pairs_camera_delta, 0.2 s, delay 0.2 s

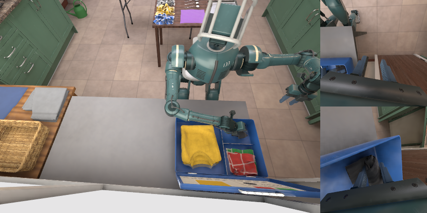R 517 160 909, 77 34 54, 64 -31 -70, 34. L 724 -27 822, 3 46 89, 95 26 -17, 41. Base. Camera 1725, -5 -46 -89

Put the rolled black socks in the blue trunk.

R: position x=+3 y=-2 z=-4 rotation rx=+0.0 ry=+0.0 rz=+0.0 grip=+11 | base forward=+0 left=+0 turn_left=+0.0
